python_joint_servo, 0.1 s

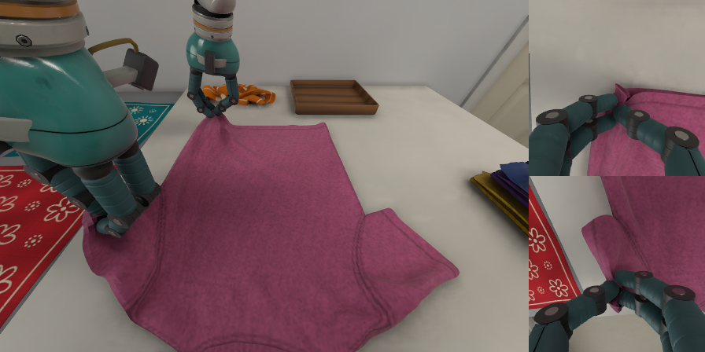R joints 102 16 -92 102 -94 56 33, 297 154 891, 1 25 -97, -26 -93 -24, 0, tips 0 -7 143, 12 6 145, -12 7 145. L joints 96 26 -104 60 -89 68 -35, 590 112 855, 18 21 -96, 1 -98 -21, 0, tips 0 6 143, 12 -8 145, -12 -8 145. Torso joints 488. Base. Head 0 45. Camera 189 0 1048, 71 0 -71, 0 -100 0
right.servo_j([1.782, 0.281, -1.614, 1.777, -1.644, 0.975, 0.572])
right.gripper.move(0.000)
right.move_thumb(0.000, -0.007, 0.143)
right.move_index(0.012, 0.006, 0.145)
right.move_middle(-0.012, 0.007, 0.145)
left.servo_j([1.680, 0.461, -1.817, 1.056, -1.547, 1.178, -0.607])
left.gripper.move(0.000)
left.move_thumb(0.000, 0.006, 0.143)
left.move_index(0.012, -0.008, 0.145)
left.move_middle(-0.012, -0.008, 0.145)
torso.move(0.488)
base.move(0.000, 0.000, 0.000)
head.move(0.002, 0.787)

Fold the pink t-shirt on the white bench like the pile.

right.servo_j([1.761, 0.407, -1.619, 1.909, -1.700, 0.901, 0.504])
right.move_thumb(0.000, 0.002, 0.139)
right.move_index(0.012, -0.001, 0.142)
right.move_middle(-0.012, 0.000, 0.142)
left.servo_j([1.710, 0.422, -1.853, 1.069, -1.594, 1.200, -0.534])
left.move_thumb(0.000, -0.001, 0.139)
left.move_index(0.012, -0.001, 0.142)
left.move_middle(-0.012, -0.001, 0.142)
head.move(0.002, 0.785)
